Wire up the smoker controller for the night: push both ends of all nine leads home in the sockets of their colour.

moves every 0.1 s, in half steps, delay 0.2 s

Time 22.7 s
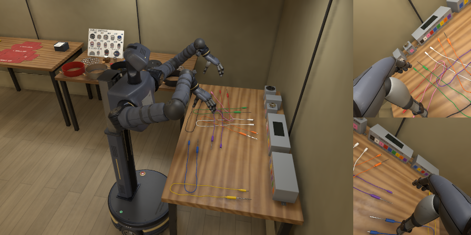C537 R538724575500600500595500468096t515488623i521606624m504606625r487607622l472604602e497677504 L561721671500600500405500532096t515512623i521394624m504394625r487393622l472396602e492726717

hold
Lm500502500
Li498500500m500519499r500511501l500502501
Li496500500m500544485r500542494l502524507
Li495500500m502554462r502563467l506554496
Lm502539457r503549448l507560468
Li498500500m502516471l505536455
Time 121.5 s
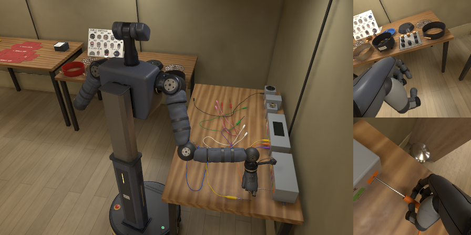C537 R597787482516592536487538409002t517534607i520557608m506545562r490543556l478542551e512736498 L407752698534594499499500400012t517473607i517434608m506456574r490460566l479461560e347741614

R508500501t503514492i503486491
Rt503515491i501485490
hold
hold
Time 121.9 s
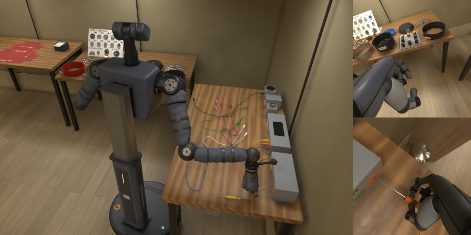C537 R597787482516592536487538409002t516534606i521557609m506545563r490543556l478542551e513736498 L407752698534594499499500400012t517473607i517434608m506456574r490460566l479461560e347741614

Ri502485491
R502500500
R494500501500500500500
R482500502
R470500505t503511494i502489493m500500499
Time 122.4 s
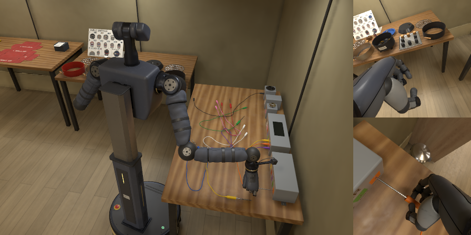C537 R597787482516592536487538409002t516534606i519556609m506545563r490543556l478542551e513736498 L407752698534594499499500400012t517473607i517434608m506456574r490460566l479461560e347741614

R466498505t502507497i501493496
R478498504
hold
R500502500t502507496
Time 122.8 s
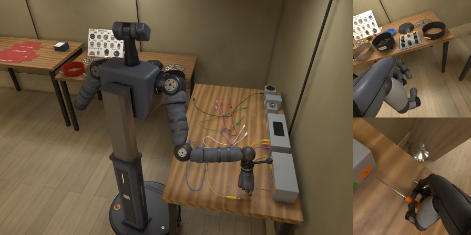C537 R592787483516592536487538408002t517534607i519557609m506545562r490543556l478542551e507737498 L407752698534594499499500400012t517473607i517434608m506456574r490460566l479461560e347741614

hold
hold
hold
hold
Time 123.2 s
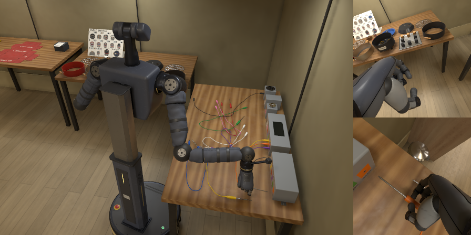C537 R591787483516592536487538409002t517533607i518557609m506545562r490543556l478542551e506737498 L407752698534594499499500400012t517473607i517434608m506456574r490460566l479461560e347741614

hold
hold
hold
hold
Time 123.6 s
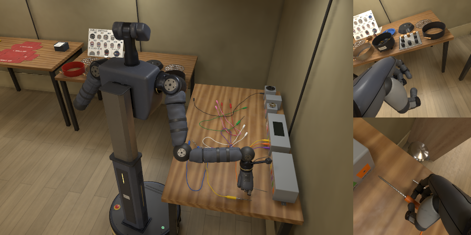C537 R591787483516592536487538409003t517533607i518557609m506545562r490543556l478542551e506737498 L407752698534594499499500400012t517473607i517434608m506456574r490460566l479461560e347741614

hold
R492494503
R484488503498500500500t501506497
R470478507494502497500i501494497
R457466516487504493500t501505497e447502495
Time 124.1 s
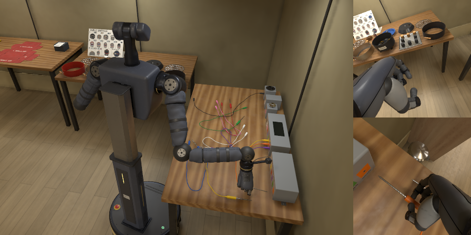C537 R591787483516592536487538409003t517533607i518557609m506545562r490543556l478542551e506737498 L407752698534594499499500400012t517473607i517434608m506456574r490460566l479461560e347741614

R440458530477506490500m500500501
R428458543469508487500
R423480553467508487500t501506497
R423506557467508487500t502507496i502493496e419512534
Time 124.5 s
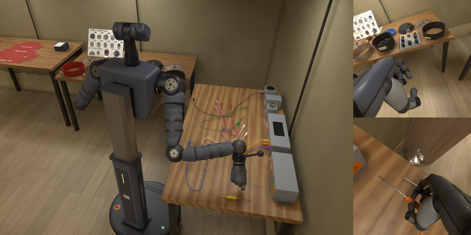C537 R582780487521594525486529405003t517533607i518557609m506545562r490543556l478542551e495738498 L407752698534594499499500400012t517473607i517434608m506456574r490460566l479461560e347741614

R440528548471508489500t502508496i502492495e438504526
R461542532477506492500i502491495e464494505
R481542516487502495500i501492495e486496499
R495534507496500498500t501505497i500495497e494502503
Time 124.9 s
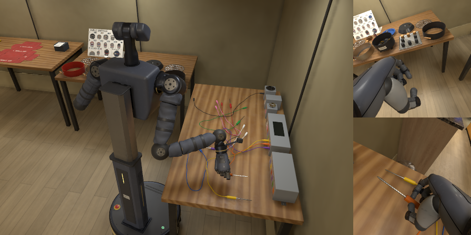C537 R566780497532595500481506402002t518533607i519557609m506545563r490543556l478542551e478740504 L407752698534594499499500400012t517473607i517434608m506456574r490460566l479461560e347741614

R498528502t501504498e502500500
R498524500r500500501l500500501e505496493
R498522500m500499501e507494489
R500520500500500500500e509494489
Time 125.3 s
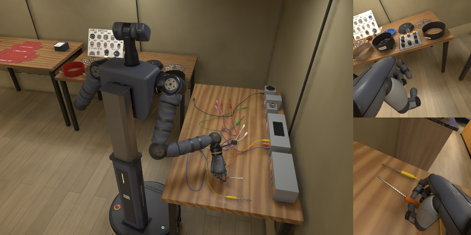C537 R564788499534594494480500402003t517533607i519557608m506545563r490543556l478542551e476739504 L407752698534594499499500400012t517473607i517434608m506456574r490460566l479461560e347741614

R502520500e506496495
R500518500e502500502
R500516500
R500514500
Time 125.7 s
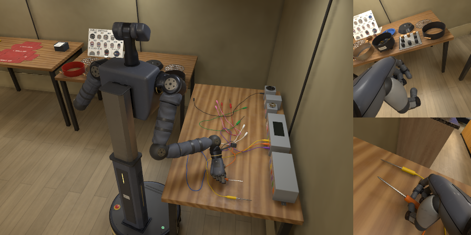C537 R564792499533594493480500402002t517533607i519557608m506544564r490543557l478542552e477738502 L407752698534594499499500400012t517473607i517434608m506456574r490460566l479461560e347741614

R500512500
R498510500
hold
Rt501505498i501494497
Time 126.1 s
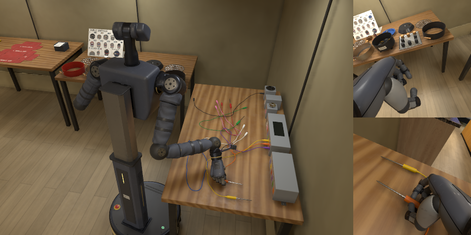C537 R564795499533594494480500402002t518534606i519557608m506544564r490543557l478542552e477739503 L407752698534594499499500400012t517473607i517434608m506456574r490460566l479461560e347741614

Ri501493497
Rt500506497i501492496m500501499r500500499
Rt500505498i501494497
Rt500502499i500498499m500499500
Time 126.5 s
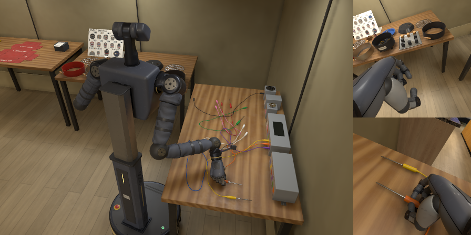C537 R564796499534594493480500402002t518534606i518557608m506544564r490543557l478542552e477739503 L407752698534594499499500400012t517473607i517434608m506456574r490460566l479461560e347741614

R500502500t500499500i500501500m500499501r500500501
Rt500497500i500502500
R500500500t500496501i500503500
R500496500t500495502i500504500
R498490500t499495500i499507499m500499504r500498503l500500502
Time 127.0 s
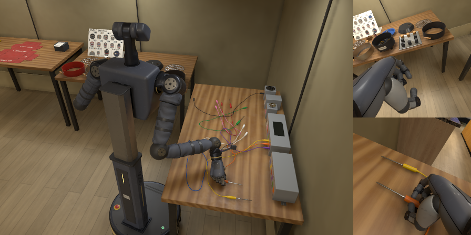C537 R564796499533594494480500402004t518533606i518559608m506544564r490543557l478542552e477739503 L407752698534594499499500400012t517473607i517434608m506456574r490460566l479461560e347741614

R496474500t499498499m500500506r500499504l501498505
R494456501m500500506r500500504l500499503
R492438503t500501500m500500506r500500504l501498504e495486484
R486428503r500500502e494482480
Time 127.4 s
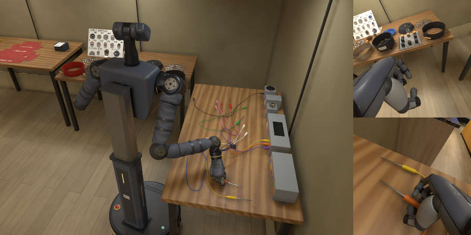C537 R563793499533594494480500402012t518527606i518565608m506543568r490541560l478541554e476738503 L407752698534594499499500400012t517473607i517434608m506456574r490460566l479461560e347741614

R484434503r500500502l501499503e493484485
R486444501m500500501r500500502e493488489
R490460501e495490492
R492474501r500499501l500500501e498494496
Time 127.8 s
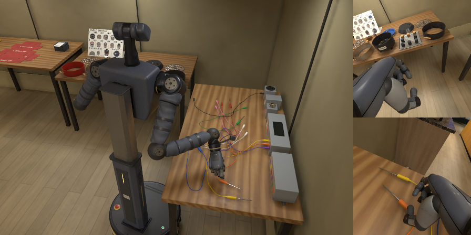C537 R561779500533594494480500402012t518528606i517567608m506543573r490542564l479539558e475735500 L407752698534594499499500400012t517473607i517434608m506456574r490460566l479461560e347741614

R496486500r500499501e500498498
Re502498498
hold
hold
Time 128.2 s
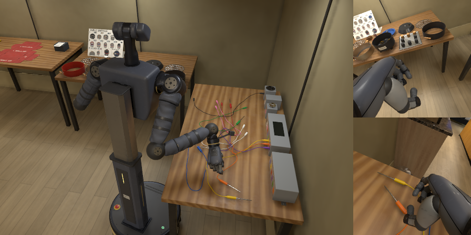C537 R559772500533594494480500402012t518528606i517567608m506543574r490541566l479539559e474734498 L407752698534594499499500400012t517473607i517434608m506456574r490460566l479461560e347741614

hold
hold
R511498515500492500500
R523496530500484500500
R530494545500472500500
